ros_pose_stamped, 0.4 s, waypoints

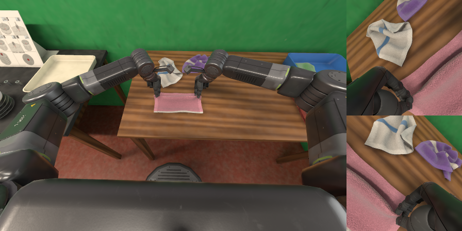R 505 -121 59, -32 0 -95, 94 11 -31, 0, tips 15 38 126, 25 51 126, 7 54 126, -10 43 56, -22 42 51. L 505 98 58, -32 0 -95, -94 10 32, 0, tips 15 -38 125, 22 -43 123, 7 -52 126, -10 -42 56, -22 -42 51. Base. Camera 82 1 565, 50 1 -87, 2 -100 0
right_pose: {position: {x: 0.5050, y: -0.1212, z: 0.0586}, orientation: {x: -0.659, y: -0.735, z: 0.108, w: 0.118}}
right_gripper: {position: 0.0000}
right_thumb: {thumb_x: 0.0152, thumb_y: 0.0378, thumb_z: 0.1255}
right_index: {index_x: 0.0251, index_y: 0.0510, index_z: 0.1258}
right_middle: {middle_x: 0.0073, middle_y: 0.0537, middle_z: 0.1261}
right_ring: {ring_x: -0.0101, ring_y: 0.0426, ring_z: 0.0558}
right_little: {little_x: -0.0219, little_y: 0.0419, little_z: 0.0509}
left_pose: {position: {x: 0.5051, y: 0.0976, z: 0.0580}, orientation: {x: 0.661, y: -0.733, z: -0.108, w: 0.121}}
left_gripper: {position: 0.0000}
left_thumb: {thumb_x: 0.0147, thumb_y: -0.0381, thumb_z: 0.1251}
left_index: {index_x: 0.0225, index_y: -0.0433, index_z: 0.1230}
left_middle: {middle_x: 0.0073, middle_y: -0.0521, middle_z: 0.1261}
left_ring: {ring_x: -0.0104, ring_y: -0.0425, ring_z: 0.0560}
left_little: {little_x: -0.0219, little_y: -0.0418, little_z: 0.0507}
base: {forward: 0.0000, left: 0.0000, turn_left: 0.000}

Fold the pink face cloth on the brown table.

right_pose: {position: {x: 0.5253, y: -0.1221, z: 0.0397}, orientation: {x: -0.656, y: -0.732, z: 0.123, w: 0.135}}
right_thumb: {thumb_x: 0.0195, thumb_y: 0.0771, thumb_z: 0.1056}
right_index: {index_x: 0.0183, index_y: 0.0329, index_z: 0.1169}
right_middle: {middle_x: 0.0043, middle_y: 0.0351, middle_z: 0.1153}
right_ring: {ring_x: -0.0105, ring_y: 0.0421, ring_z: 0.0562}
right_little: {little_x: -0.0215, little_y: 0.0419, little_z: 0.0509}
left_pose: {position: {x: 0.5272, y: 0.0966, z: 0.0394}, orientation: {x: 0.659, y: -0.730, z: -0.121, w: 0.136}}
left_thumb: {thumb_x: 0.0196, thumb_y: -0.0754, thumb_z: 0.1054}
left_index: {index_x: 0.0187, index_y: -0.0336, index_z: 0.1179}
left_middle: {middle_x: 0.0037, middle_y: -0.0322, middle_z: 0.1150}
left_ring: {ring_x: -0.0106, ring_y: -0.0421, ring_z: 0.0562}
left_little: {little_x: -0.0214, little_y: -0.0416, little_z: 0.0509}
base: {forward: 0.0001, left: -0.0003, turn_left: 0.000}
